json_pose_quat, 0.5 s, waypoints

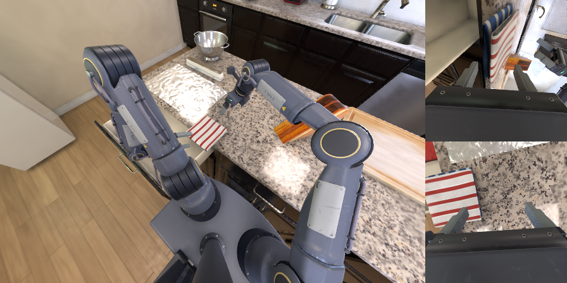R 448 297 1043, 3 34 -94, 99 -10 0, 110. L 213 363 956, 86 -36 -35, 38 -1 93, 69. Camera 24 47 1536, 39 33 -86, 65 -76 0
{"right": {"position": [0.448, 0.297, 1.043], "rotation": [0.116, -0.732, -0.660, -0.127], "gripper": 0.110}, "left": {"position": [0.213, 0.363, 0.956], "rotation": [0.494, 0.651, 0.503, 0.280], "gripper": 0.069}}

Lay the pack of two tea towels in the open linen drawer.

{"right": {"position": [0.448, 0.296, 1.044]}, "left": {"position": [0.205, 0.375, 0.935], "rotation": [0.563, 0.600, 0.429, 0.373]}}
